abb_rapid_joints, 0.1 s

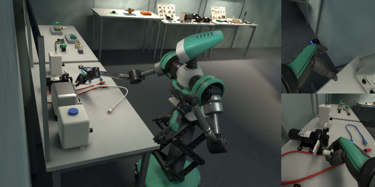R joints 57 30 -28 70 -7 -90 112, 680 -433 71, 54 -12 -83, -12 -99 7, 2, tips 11 39 122, 15 67 125, 6 45 63, -11 44 56, -23 42 51. L joints 18 47 23 134 39 -101 105, 477 371 229, 68 -42 -61, -33 -91 26, 96, tips 15 12 123, 21 -106 124, 4 -106 125, -13 -107 122, -28 -104 102. Torso joints 235. Base. Camera 1013 1167 918, -42 -78 -47, -90 41 13
T_ROB_R: MoveAbsJ [56.8,29.7,-27.6,70.1,-7.2,-90.1,112.3], vmax, fine, tool0;
T_ROB_R: g_MoveTo 1.8;
T_ROB_R: Set_thumb [10.9,39.0,121.7];
T_ROB_R: Set_index [14.7,66.5,125.4];
T_ROB_R: Set_middle [6.4,45.1,62.5];
T_ROB_R: Set_ring [-10.5,43.6,56.0];
T_ROB_R: Set_little [-22.6,42.3,50.9];
T_ROB_L: MoveAbsJ [18.3,46.6,22.8,134.0,38.6,-100.7,105.3], vmax, fine, tool0;
T_ROB_L: g_MoveTo 96.0;
T_ROB_L: Set_thumb [15.1,12.0,123.1];
T_ROB_L: Set_index [21.1,-105.7,124.2];
T_ROB_L: Set_middle [4.0,-106.2,125.3];
T_ROB_L: Set_ring [-12.6,-106.9,121.5];
T_ROB_L: Set_little [-28.1,-104.4,102.2];
Set_torso [234.9];
Set_base [0.0,0.0,0.0];

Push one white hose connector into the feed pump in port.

T_ROB_R: MoveAbsJ [58.0,28.1,-33.2,66.9,-14.6,-87.9,114.2], vmax, fine, tool0;
T_ROB_R: g_MoveTo 0.0;
T_ROB_R: Set_thumb [19.7,68.5,106.3];
T_ROB_R: Set_index [22.8,27.3,106.3];
T_ROB_R: Set_middle [6.3,45.2,62.0];
T_ROB_R: Set_ring [-10.6,43.7,56.0];
T_ROB_R: Set_little [-22.2,42.2,50.9];
T_ROB_L: MoveAbsJ [18.4,46.7,22.3,133.4,38.5,-100.3,105.2], vmax, fine, tool0;
Set_base [0.1,0.1,0.0];
